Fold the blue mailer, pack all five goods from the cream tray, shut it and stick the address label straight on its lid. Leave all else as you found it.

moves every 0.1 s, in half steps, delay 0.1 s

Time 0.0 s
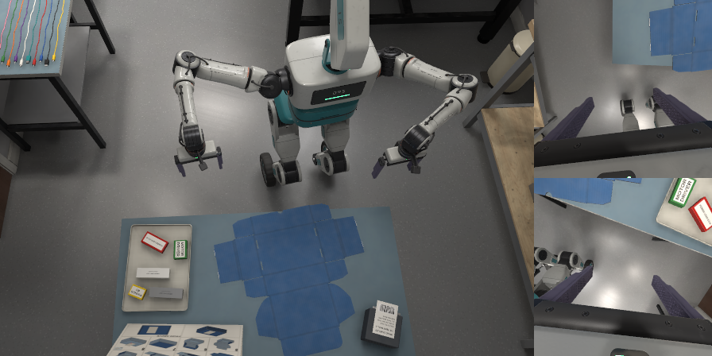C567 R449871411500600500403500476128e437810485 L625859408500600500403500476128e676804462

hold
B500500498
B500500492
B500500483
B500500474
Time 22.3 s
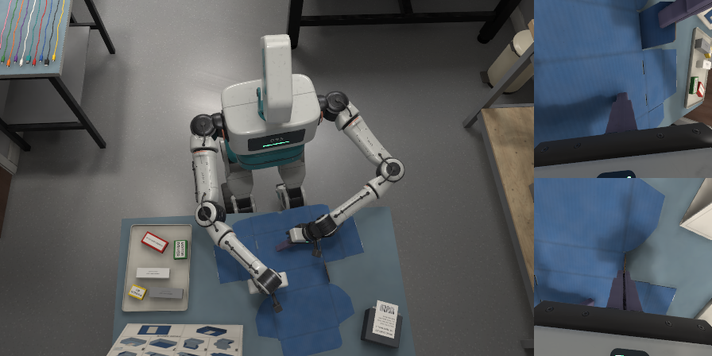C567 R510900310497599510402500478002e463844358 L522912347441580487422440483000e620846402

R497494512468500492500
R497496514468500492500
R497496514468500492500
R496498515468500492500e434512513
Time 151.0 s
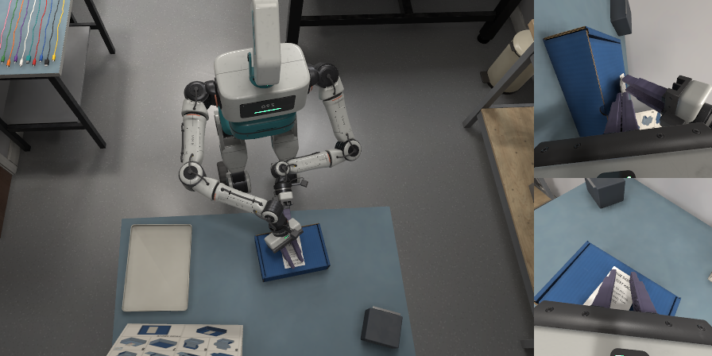C567 R539892328536580453420500440030e446839391 L533889349515526405505403475000e592883442

L499492503e493512505
hold
L497496514e496512511
L495498535e490532528
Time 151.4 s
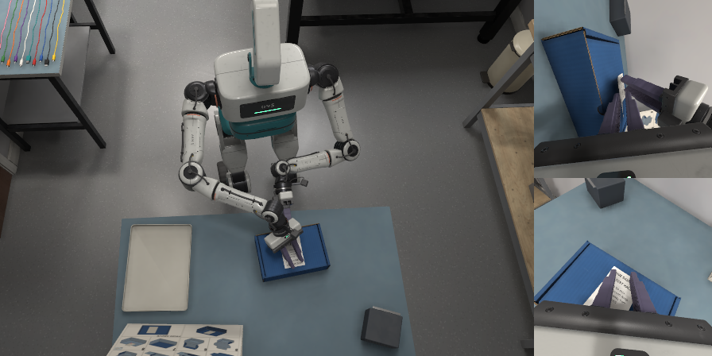C567 R539892328536580452420500440030e446839391 L533888349515526405505403475012e591884443

R498500501 L505494548500500500528e493544544
R499486503 L530486546e510542554
R496476521 L559478536e527532558
R490482552 L580474524e548512551
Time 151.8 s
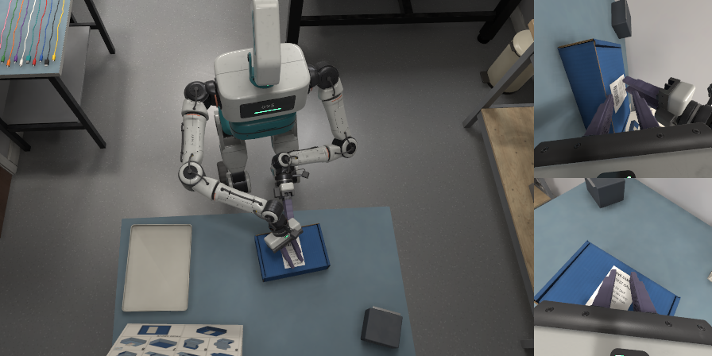C567 R539891328536581453420500440030e446838391 L536886358515526405505404474040e591892451

R486502558 L588472517e566488542
R492526532 L591470513e575474538
R499532509 L574476510e561476530
R502518499 L535490505e529488516
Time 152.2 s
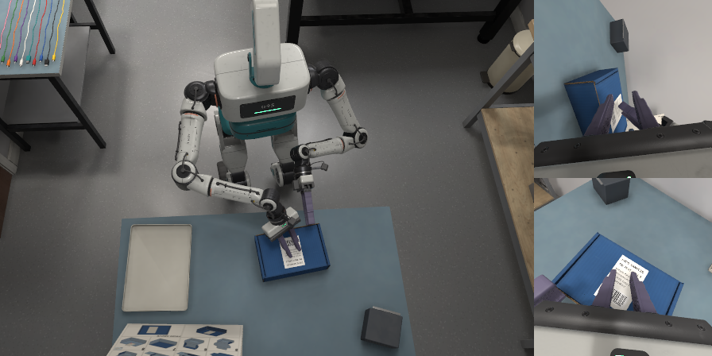C567 R537890338536580453420500440030e441838391 L552881363514526405505403475040e605891462

R501500502 L507498501
R500484504
R495474519
R490482548
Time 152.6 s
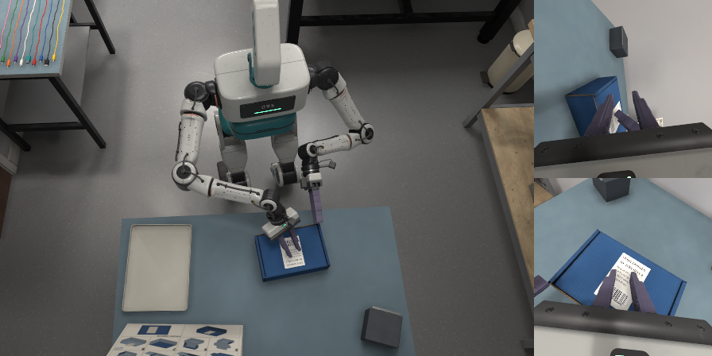C567 R537891338536581453420500440030e441838391 L559879364515526405505403475040e609889464

R489504555
R494526531e492508501
R499532507e500504500
Re500502500
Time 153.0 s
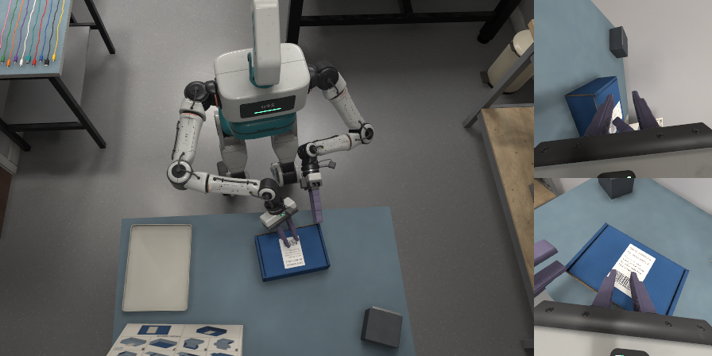C567 R535891347536581453420500440030e437838391 L559879364515526405505403475040e609889464

R497488499
R496444495
R489406479
R475408456
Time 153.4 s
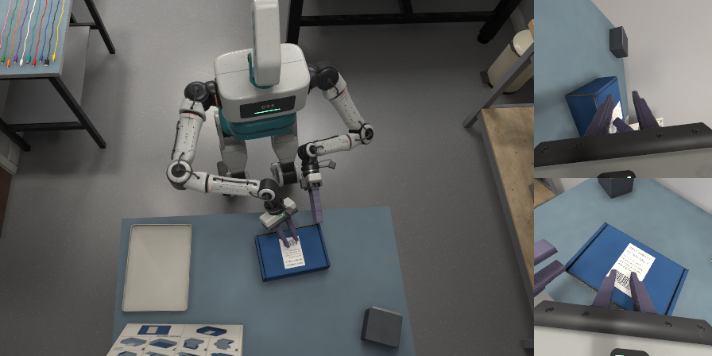C567 R534890347536581453420500440030e436836391 L559879364515526405505403475040e609889464

R464420437
R459424430
R467438444
R485470474
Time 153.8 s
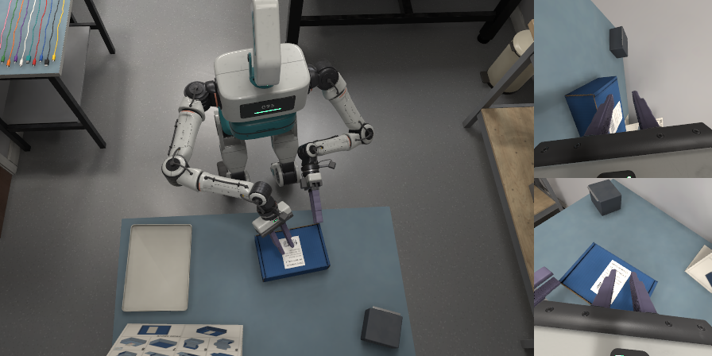C567 R527868334536581453420500440030e434828392 L559879364515526405505403475040e609889464

hold
R502500499
hold
hold
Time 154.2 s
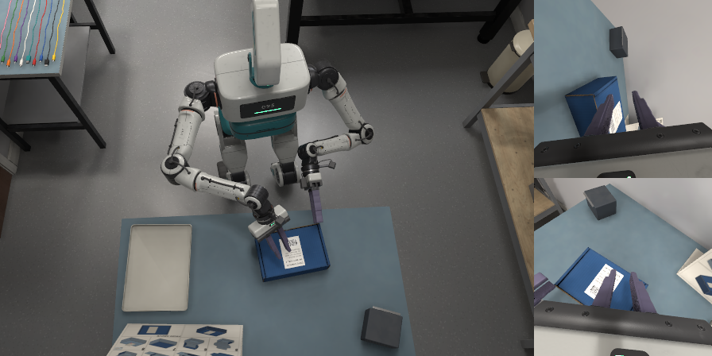C567 R525865331536581453420500439030e434827392 L559879364515526405505403475040e609889464

hold
hold
hold
hold
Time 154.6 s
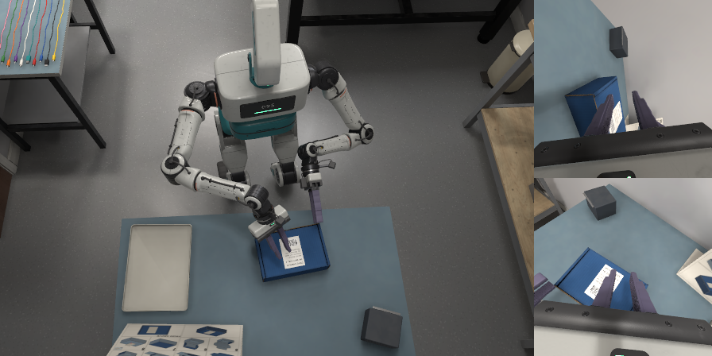C567 R526865331536581453420500440030e434827392 L559879364515526405505403475040e609889464

hold
hold
hold
hold
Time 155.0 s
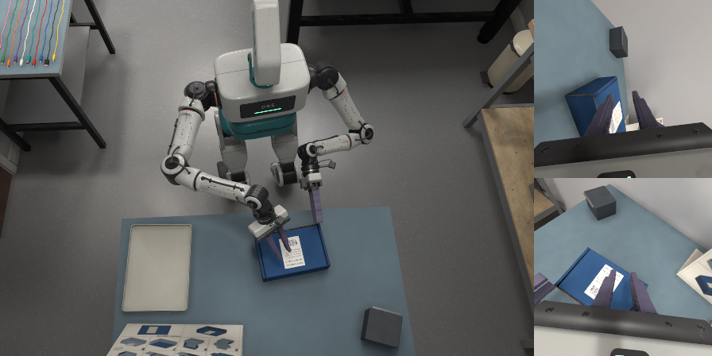C567 R526865331536581453420500440030e434827392 L559879364515526405505403475040e609889464

done
